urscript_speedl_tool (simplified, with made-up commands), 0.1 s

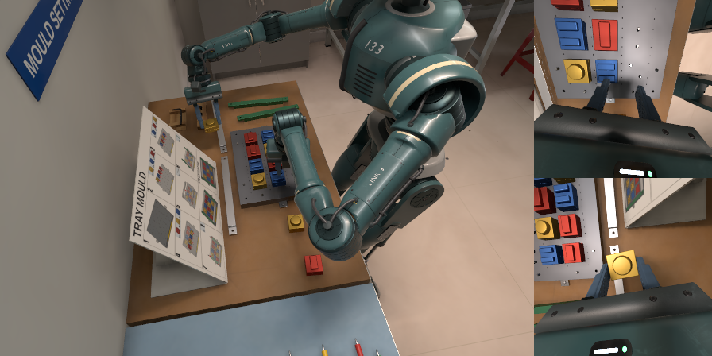R -229 732 871, 11 91 -39, -96 -1 -29, 45. L 17 748 664, 0 99 16, 100 0 -5, 46. Base. Camera 832, -5 76 65, 100 6 0

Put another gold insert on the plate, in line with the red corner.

right: speedl(in_tool([0.038, -0.218, 0.016, 0.52, -0.02, -1.18]), a=5)
right: rq_move(172)
left: speedl(in_tool([-0.190, 0.139, -0.023, -0.09, 0.39, 0.54]), a=5)
left: rq_move(149)
set_base([0.000, 0.000, 0.00])
